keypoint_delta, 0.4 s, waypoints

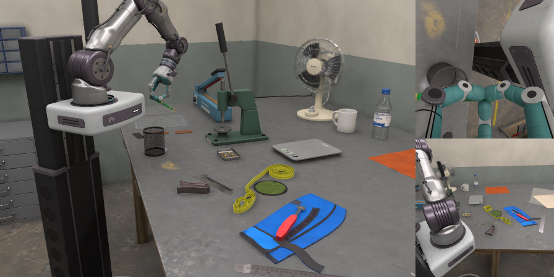R -203 302 1346, -37 80 -48, -92 -37 10, 4, tips 0 -7 111, 5 3 111, -12 7 111. Camera 1386, 0 32 95, 100 1 0

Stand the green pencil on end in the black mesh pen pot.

R469529539484449446498442439t500502499i496498497m506497497
